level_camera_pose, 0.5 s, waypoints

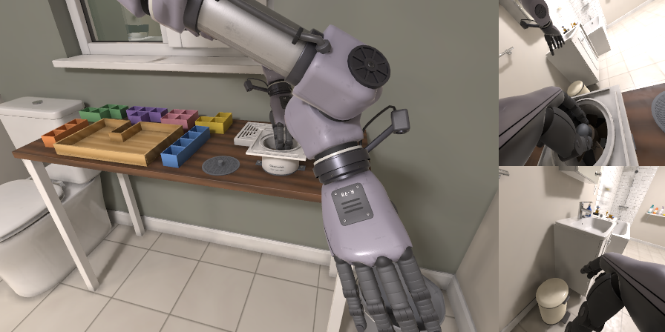R 169 293 223, 43 90 -5, -11 0 -99, 96, tips 15 -12 123, 26 105 124, 5 106 125, -16 106 122, -40 102 103. L 73 359 712, -1 100 1, -22 -1 97, 17, tips 14 -29 124, 22 -60 125, 5 -61 125, -12 -41 58, -27 -38 54. Base. Camera 427, -2 51 86, 100 3 0
R542573306543590495489500401096t500500500i500500500m500500500r500500500l500500500 L518590428499600501478499597017t500500500i500500500m500500500r500500500l500500500 B500500500

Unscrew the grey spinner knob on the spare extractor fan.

L518590428500600501410499544002t504468487i499515494m500518492r500499498l500499498
